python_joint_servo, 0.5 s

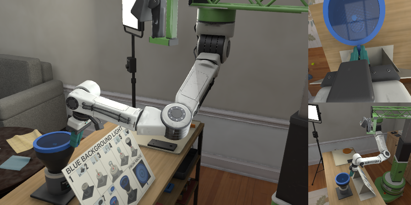R joints -111 59 76 90 -59 -83 4, 622 463 1052, 30 12 -95, 39 -92 0, 9. Torso joints 599. Base. Camera -285 984 1608, 64 -68 -36, -72 -69 1
arm.servo_j([-1.929, 1.021, 1.328, 1.579, -1.035, -1.456, 0.077])
arm.gripper.move(0.009)
torso.move(0.599)
base.move(0.000, 0.000, 0.000)

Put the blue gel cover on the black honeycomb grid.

arm.servo_j([-1.947, 1.007, 1.332, 1.585, -1.030, -1.439, 0.092])
arm.gripper.move(0.000)
